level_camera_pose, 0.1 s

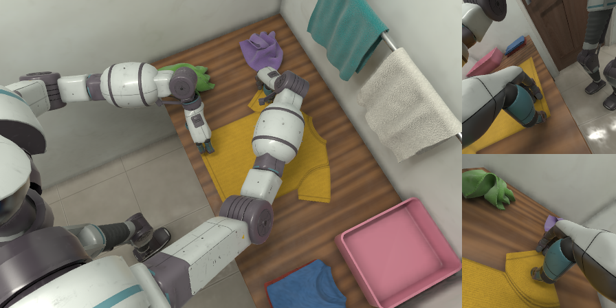R 130 1126 645, -1 100 2, -34 -2 94, 42, tips 21 26 153, 30 89 155, 6 89 154. L -114 1127 437, 1 100 -3, -47 3 88, 32, tips 21 -32 153, 30 -84 154, 6 -84 154. Base. Camera 1148, 0 94 33, 100 0 0
R532782411499600502466498594042t500500500i500500500m500500500 L471782359501600497453503588032t500500500i500500500m500500500 B500500500

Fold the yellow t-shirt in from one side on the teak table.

R533783411499600502466498594040t501502500i500498500m500498500 L472783359501600497453503588031t500499500i500501500m500501500
